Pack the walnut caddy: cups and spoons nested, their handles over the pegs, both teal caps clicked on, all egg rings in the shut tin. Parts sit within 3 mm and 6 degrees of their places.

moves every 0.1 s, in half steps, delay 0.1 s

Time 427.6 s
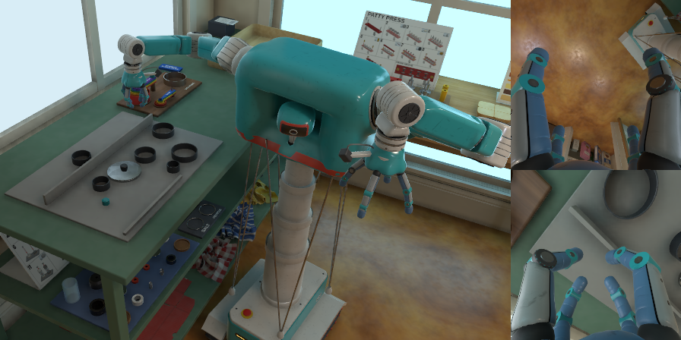C535 R405716643500600502461502408038t500473623i524500623m500524623r476500623e458676694 L576654453500600500415500553126t500573623i573500623m500427623r427500623e638631476

R498498396t500502499i498500499m500497499r503500499e428458460
R500498397t500511497i490500495m500489495r511500495e427458450
R500498397t500499502i507500503m500507503r493500503
R500498395t500501500i500500501m500501500r499500500e429478430
R498498396t500498502i508500503m500509503r491500503e434480427
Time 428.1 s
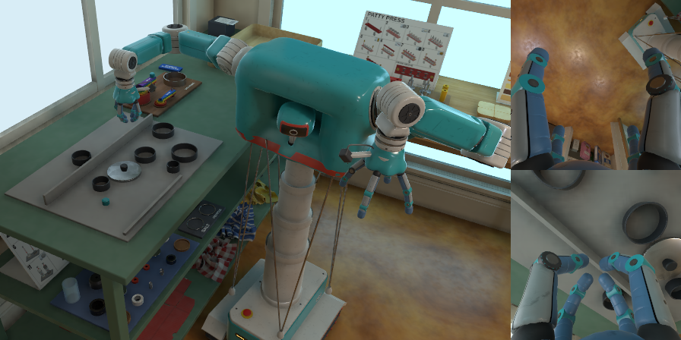C535 R405716614499600502461502408024t500479622i517500621m500516621r484500621e438666681 L576654453500600500415500553126t500573623i573500623m500427623r427500623e638632476

R498498402t500500501i505500502e442478424
R498498410e448472424
R498500415m500502501r498500501
R499500418i501500500
R498496415
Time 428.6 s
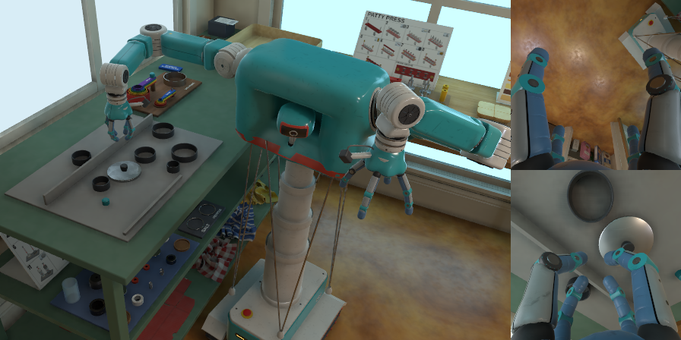C535 R405716588499600502461502408032t500478623i522500623m500523623r477500623e422661660 L576654453500600500415500553126t500573623i573500623m500427623r427500623e638632476

R500498408
R498498398
R499498393
R499498393e487520395
R500502395e493504399
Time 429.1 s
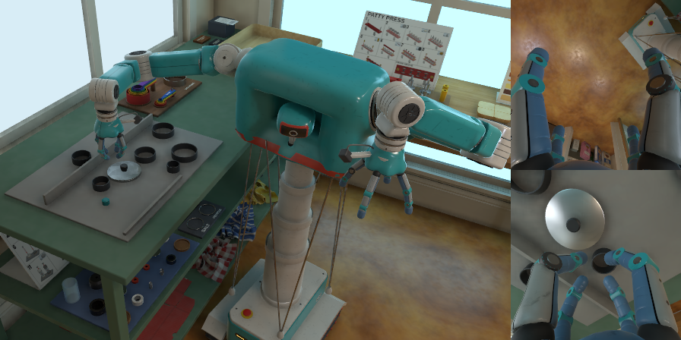C535 R404717561500600502461502408032t500478623i523500623m500523623r477500623e415674634 L575654453500600500415500553126t500573623i573500623m500427623r427500623e638632476

R499510399
R499530412
R499546427
R501550458
R502540487
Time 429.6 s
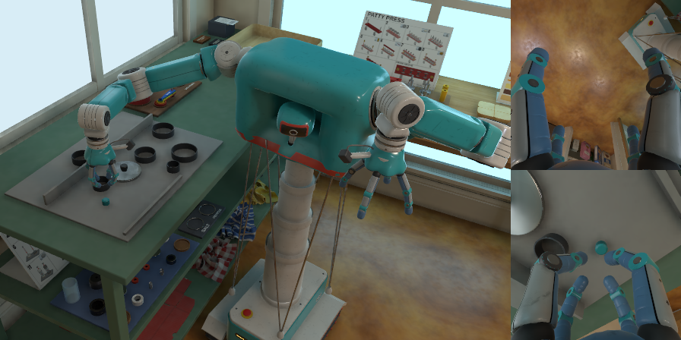C535 R404725537500600502461502408032t500478623i523500623m500523623r477500623e416678609 L575654453500600500415500553126t500573623i573500623m500427623r427500623e638631476

R500522500
hold
hold
hold
hold
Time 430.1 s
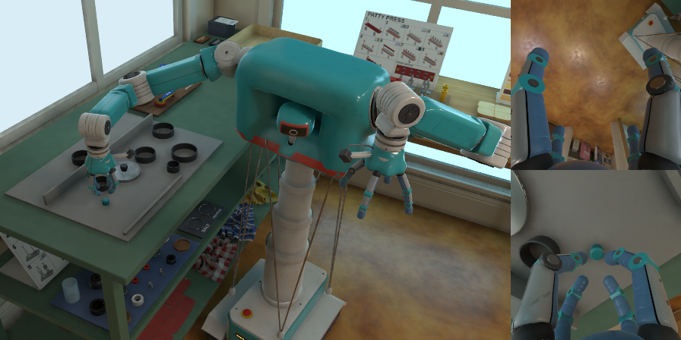C535 R404729536499600501461501408032t500478623i523500623m500523623r477500623e417681607 L575654453500600500415500553126t500573623i573500623m500427623r427500623e638631476

R501500502
R501518502
R503536501
R501540502498500501500
R500536500
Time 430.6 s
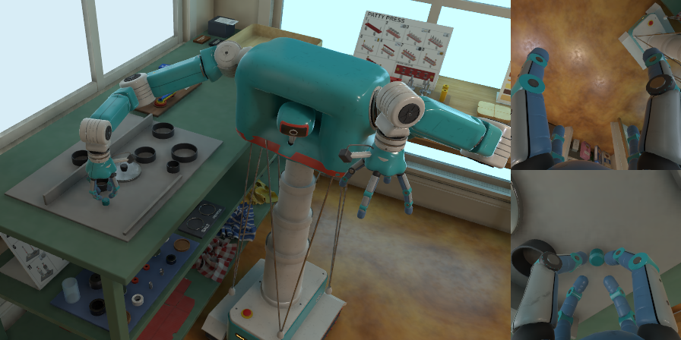C535 R404735536499600501461501408032t500478623i523500623m500523623r477500623e418683607 L575654453500600500415500553126t500573623i573500623m500427623r427500623e638631476

R502530499
R503526501
R501514502
hold
hold
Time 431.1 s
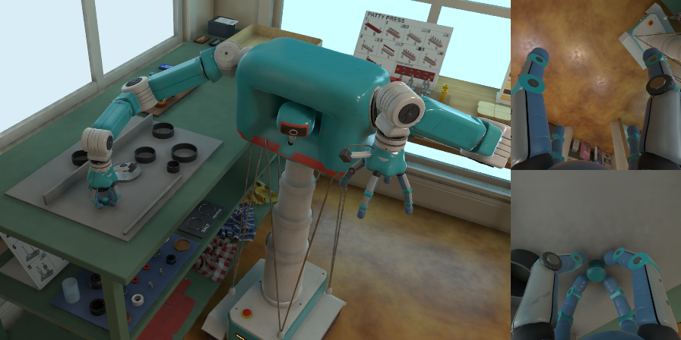C535 R404742536499600500461500408032t500478623i523500623m500523623r477500623e419687607 L576654453500600500415500553126t500573623i573500623m500427623r427500623e638631476

hold
hold
Re510520497
Re515534495
Re517534494
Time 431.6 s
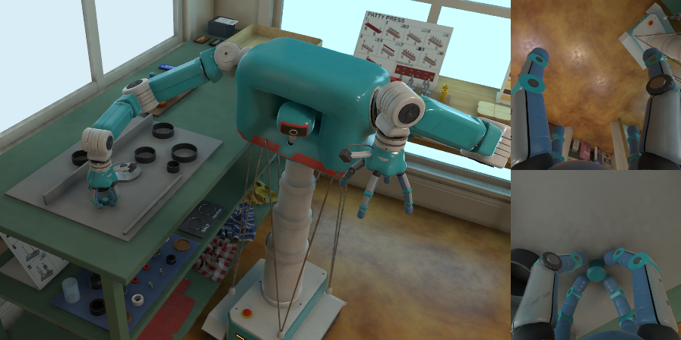C535 R404742536499600500461500408031t500478623i523500623m500522623r477500623e420688607 L575654453500600500415500553126t500573623i573500623m500427623r427500623e638631476

hold
hold
Rt500499500
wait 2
Rt500505500i495500500m500495500r505500500
hold
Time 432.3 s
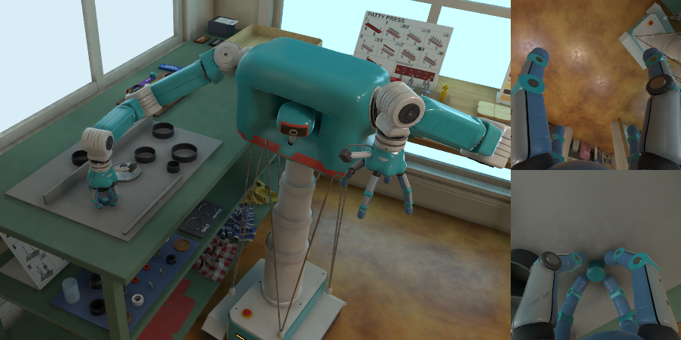C535 R404742536499600501461500408032t500477623i523500623m500522623r478500623e422692606 L575654453500600500415500553126t500573623i573500623m500427623r427500623e638631476

Rt500505500m500495500r505500500
Rt500505500i495500500m500495500r505500500
Rt500505500i495500500m500495500r505500500
Rt500505500i495500500m500495500r505500500
Rt500501500i497500500m500499500r506500500
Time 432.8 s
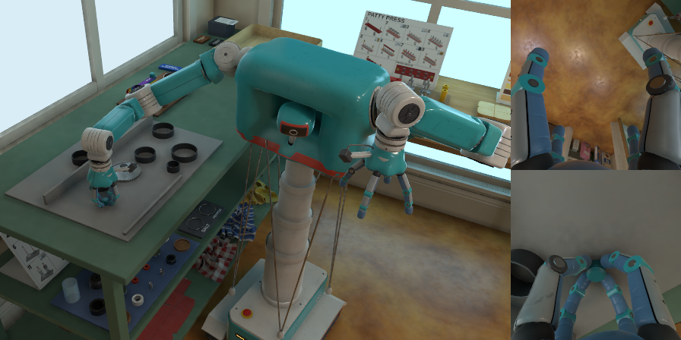C535 R404742536499600501461500408019t500484623i517500623m500516623r484500623e422692606 L576654453500600500415500553126t500573623i573500623m500427623r427500623e638631476

Rt500505497i493500496m500492496r508500496
Rt500514492i481500488m500480488r519500488
R501500502t500521487i471500480m500471480r528500479
R501488502t500521486i470500479m500470479r529500478
R501468502r529500479
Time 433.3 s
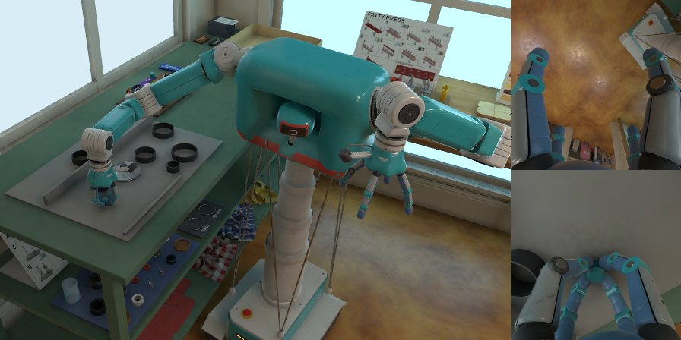C535 R404742536499600501461500408015t500486623i514500622m500514622r486500623e422692606 L575654453500600500415500553126t500573623i573500623m500427623r427500623e638631476

R502444512i471500480r528500480
R503424530
R507428554t500520487e475462554
R511452580e473448586
R515476598e483456604
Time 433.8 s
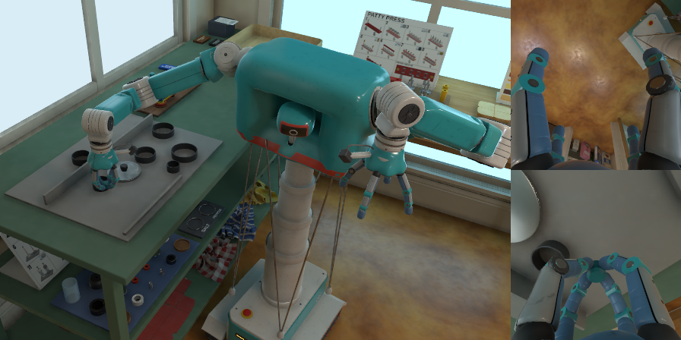C535 R405728543499600500461500408014t500487622i514500622m500514622r487500622e418686613 L575654453500600500415500553126t500573623i573500623m500427623r427500623e638632476

R515490606e495466609
R517496606e505470608
R515496605e513464605
R514498603
R515498605e528452600
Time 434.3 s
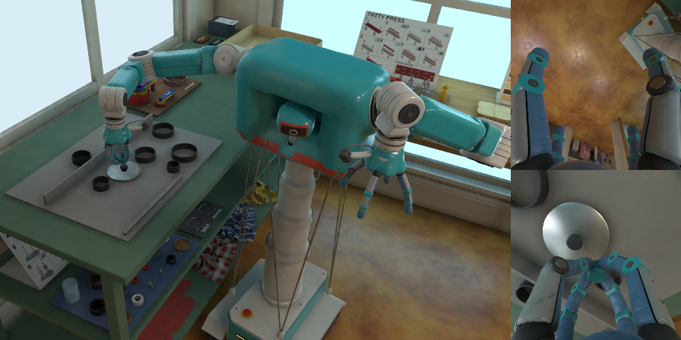C535 R408725570499600500461500408014t500487622i514500622m500514622r487500622e417675642 L575654453500600500415500553126t500573623i573500623m500427623r427500623e638632476

R514498603e534448592
R515498592e537450581
R515498586e544480576
R512500591e557518580
R512500603e569524583
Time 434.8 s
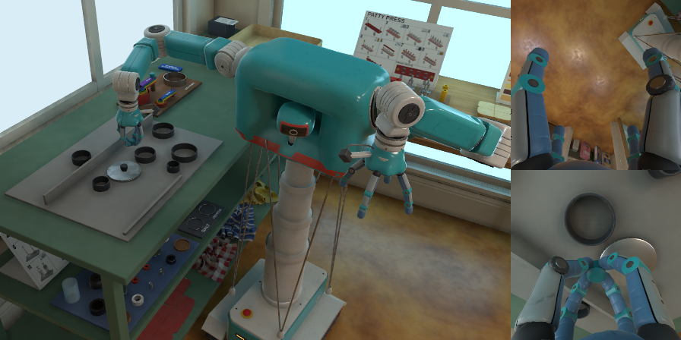C535 R412724596499600500461499408014t500487622i514500622m500514622r487500622e427664667 L576654453500600500415500553126t500573623i573500623m500427623r427500623e638631476

R513498607e576520580
R515498605
R515498605
R515498605
R513498605e596532549
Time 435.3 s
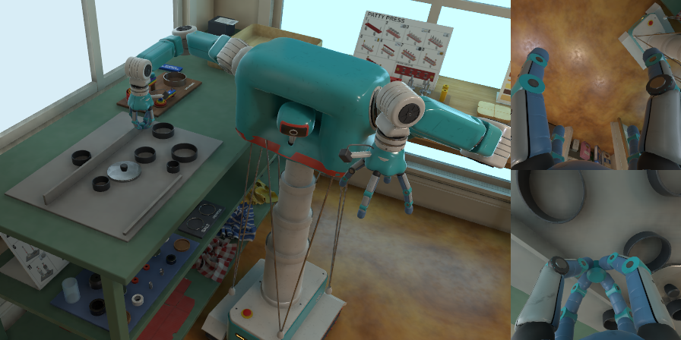C535 R416725625499600500461499408014t500487622i514500622m500514622r487500622e449670690 L575654453500600500415500553126t500573623i573500623m500427623r427500623e638631476

R515498605e594530539
R515498605e592524531
R514498603e587524522
R514500603e581516516
R512500603e575520510
